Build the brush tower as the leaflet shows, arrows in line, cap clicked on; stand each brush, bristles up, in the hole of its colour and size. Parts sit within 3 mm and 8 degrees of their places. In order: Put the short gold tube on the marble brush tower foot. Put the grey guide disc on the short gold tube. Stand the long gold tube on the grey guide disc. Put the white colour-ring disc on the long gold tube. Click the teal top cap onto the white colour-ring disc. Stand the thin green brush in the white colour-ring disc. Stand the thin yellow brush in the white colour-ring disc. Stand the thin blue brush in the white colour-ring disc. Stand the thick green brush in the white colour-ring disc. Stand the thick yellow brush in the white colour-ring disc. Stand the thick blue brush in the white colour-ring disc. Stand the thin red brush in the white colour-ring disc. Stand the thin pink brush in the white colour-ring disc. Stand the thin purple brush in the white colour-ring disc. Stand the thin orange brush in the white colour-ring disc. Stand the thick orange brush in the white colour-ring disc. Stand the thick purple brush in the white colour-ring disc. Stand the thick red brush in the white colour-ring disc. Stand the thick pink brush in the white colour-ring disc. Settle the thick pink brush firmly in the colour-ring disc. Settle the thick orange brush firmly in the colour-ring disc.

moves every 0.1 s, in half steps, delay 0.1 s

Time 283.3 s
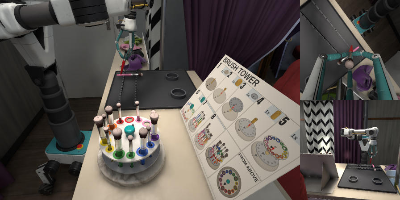C534 R467575475481598499458493591013t500488699i513508699m490505699e454507391

Ri483490493m516491493
hold
Rt500512496m517491493
Ri482489493m517490493
Rt500513496i482489492
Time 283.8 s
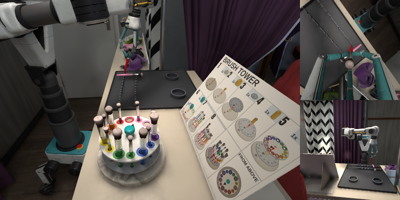C534 R471573475481598499458493591012t500488698i513508699m490505699e454506393

R498498499t500513495i481489491m518490492
R499492482499502498500t500514495
R503482458499504496500i481488492m519490492
R505470422500508494500
R507458392500510492500
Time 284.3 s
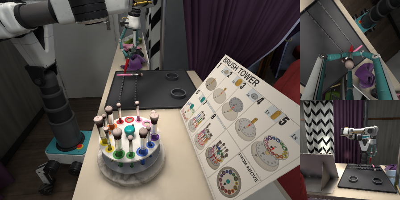C534 R472572472482598499459493591012t500489698i513508698m490505699e454505390

R510452366501512489500
R510446354501514489500
R512444345501514487500
R511442343499514488500
R511442343499514488500e423476376
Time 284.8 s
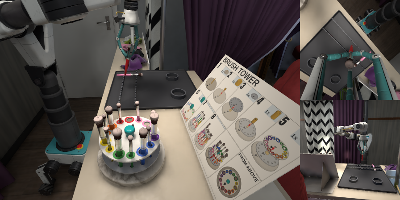C534 R475563446489599502467495594012t500489698i513508698m490505699e446501367

R511442343499516488500
R511442343499516488500
R511442343499516488500
R511440343499514488500
R510442343499514488500
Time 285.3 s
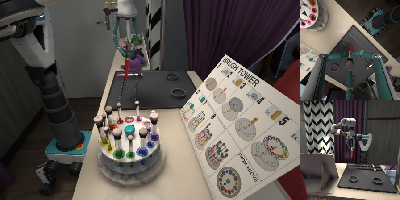C534 R478552415498600502476497597012t500489698i513508698m490505699e431497344

R511442341499514488500
R511444341499514488500
R511444341499514488500e415502437
R511448343499516488500e420504444
R508458352499514488500e426504452
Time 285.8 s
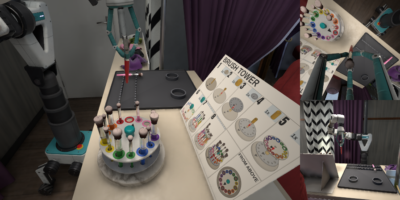C534 R482541381507600502486499599012t500489698i513508698m490505699e411498327

R508470367499512490500
R507482394498510492500t500513496i480488491
R505490422498508494500
R502494456
R500496479
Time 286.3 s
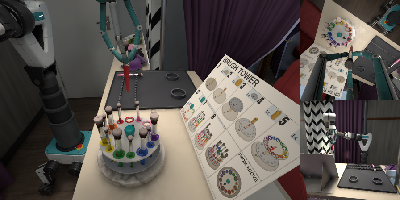C534 R484537361512599502492499600012t500488699i513508698m490505699e403499322

R498496494
R498496501498500499500
hold
hold
R496522499
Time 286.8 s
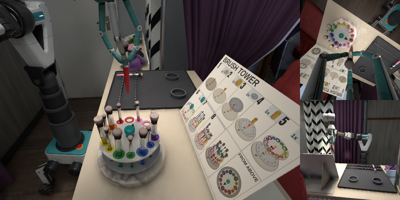C534 R484537359513599501493500600012t500488699i513508698m490505699e402499321

R494550493498500499500
R493588490
R493612490497500497500
R494620493
R495614497
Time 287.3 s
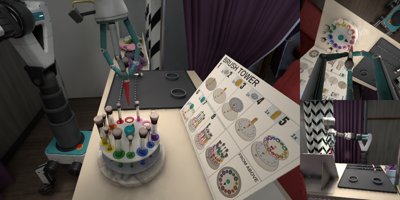C534 R484550357514599499493502600012t500488699i513508698m490505699e399504319

R496602501
R497590503e483526490
R497582503
R499574502
R499564502
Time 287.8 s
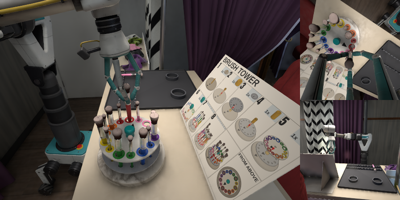C534 R484570357514599499493502600012t500488699i513508698m490505699e396510316

R497558503
R497550503
R499542502
R501528502501500502500
R503514503
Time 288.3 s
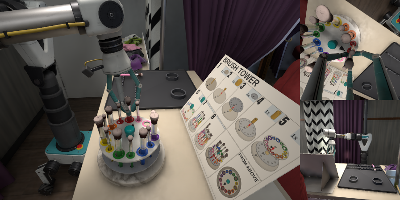C534 R484581357514599499493502600012t500488699i513508698m490505699e395514316

hold
hold
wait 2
R496504501
R496502501
Ri481487491m520491492
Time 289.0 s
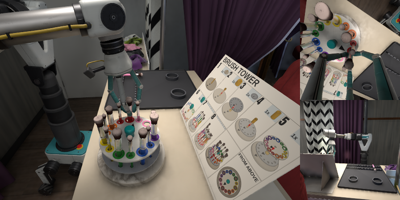C534 R484581357514599499493502600012t500488699i512508698m490505699e396514316

hold
hold
Rt500507498i490493496m510495496
R499504502t500500499i499500500m500499500
Rt500499500i500501500m499500500
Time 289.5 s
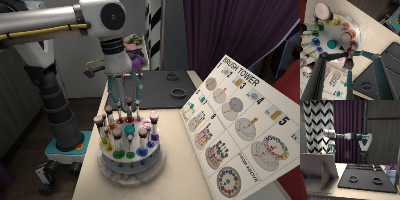C534 R484581357514599499493501600012t500488699i513507698m490505699e396514316

R499502502t500499500i501501500m499501500
R499496502t500498500i501500500m499502500
R497488503t500497500i502501500m498502500
R497470503t500491500i508504500m491505500
R497444503t500486501i513507501m487508501
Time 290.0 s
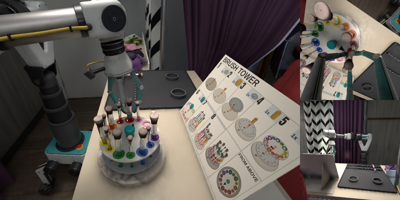C534 R484581357513599500493501600019t500485699i515509698m487507699e396514316

R499404502t500483501i516509501m484510501
R497376511499498502500t500483500i516509500m485509500e515464510
R495384549499488504500i509505500m490506500e533456520
R491414594498480509500t500494500i503502500
R489464636498476509500
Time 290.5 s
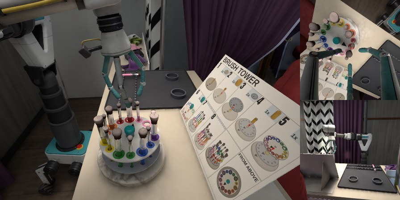C534 R484565358513599500492501600068t500460699i536521699m466519700e398509317

R488500662498478509500
R485524673500484506500
R484536677500486506500e587494556
R484540679499488504500e591496565
R483544682501488504500e594498575
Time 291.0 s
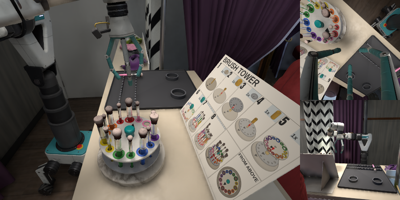C534 R482564387508600500478502598070t500458699i536521699m465520700e413505326

R483544682501490504500e594500581
R482542680501490504500
R482542680501490504500
R482544680501488504500
R482544680501488504500
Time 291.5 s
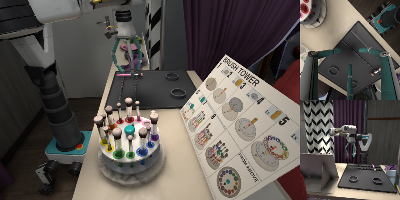C534 R479572421505600500471501596070t500458699i536521699m465520700e432504344

R482544680501488502500
R482542680501490502500
R482542680501490502500e564512644
R482544680501490504500e556516654
R483546675501490502500e546522653
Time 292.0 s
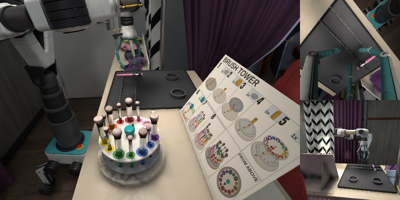C534 R476581455502600500464501593070t500458699i536521699m465520700e449507371

R484558648501490502500
R487568616501492502500
R491570571
R494562539502496499500
R496542516
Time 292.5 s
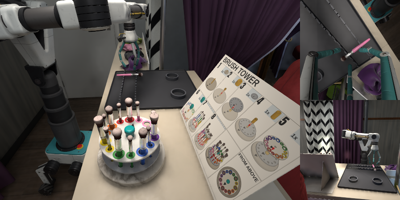C534 R473592482500600499459501591070t500458699i536521699m465520700e455512396

R498522507502498499500
hold
hold
hold
hold
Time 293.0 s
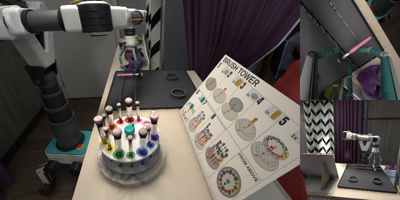C534 R473598484500600500458500591070t500458699i536521699m465520700e456516397

Rt500514500i520511500m513492500
hold
Rt500514500i520512499m513493500
Rt500510500i513508500m510495500
Ri510506500
Ri508505500
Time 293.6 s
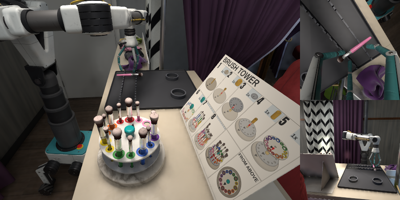C534 R473598484500600500458500591064t500477700i561535699m481511700e456516397

Ri506503500
hold
hold
hold
R497514503
R495528505
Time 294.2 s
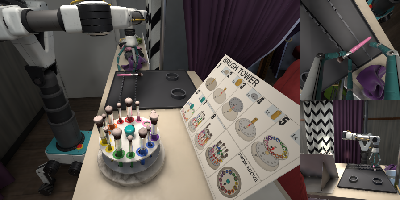C534 R473598484500600500458500591066t500480700i570540700m484509700e456516397

R495538505
R495538504
R497536503
R496530501
R499522502
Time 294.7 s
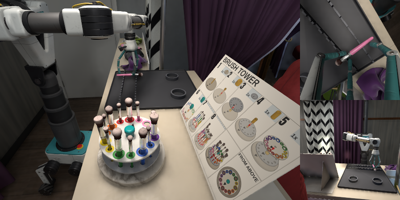C534 R473604484500600500458500591066t500480700i570540700m484509700e456519398

hold
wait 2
Rm500499499
hold
Rt500507500m505496500
hold
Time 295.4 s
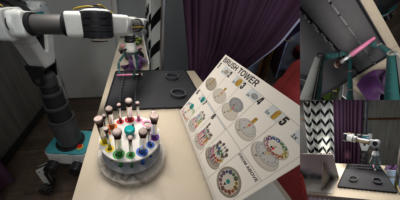C534 R473607484500600500458500591066t500480700i570540700m485508699e456521398

hold
Rt500506499m505497499
Rt500508498m507496498
Rt500510498m508495498
Rt500511497m508493498
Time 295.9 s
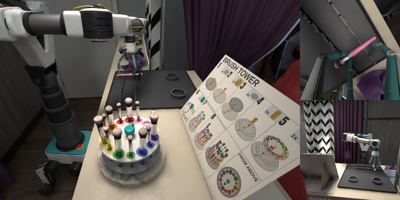C534 R473607484500600500458500591059t500485700i570540700m490507700e456521398

Rt500500499m500499500
Rt500495501m496501501
Rt500494502m496502501
Rt500496501m497502500
hold
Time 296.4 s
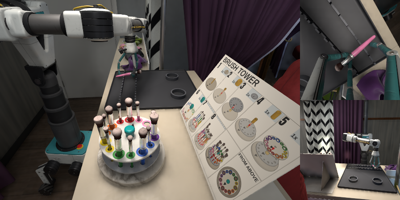C534 R473607484500600500458500591054t500489699i570540700m492504700e456521398

hold
hold
R498492501499500502500t500498500i498499500m496502500
R498484501499500504500i493496500
R498474501500500508500i490494500
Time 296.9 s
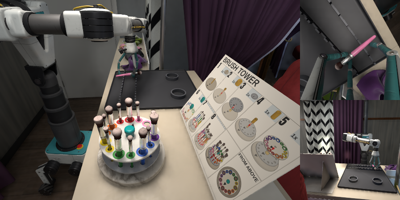C534 R473607484500600500458500591058t500486699i570540700m490506699e456521398

R496466501501500510500i490494500
R490456501499500511500i490494500
R481446499499500511500i490494500
R473442499499500511500i490494500
R466444499499500511500i490494500
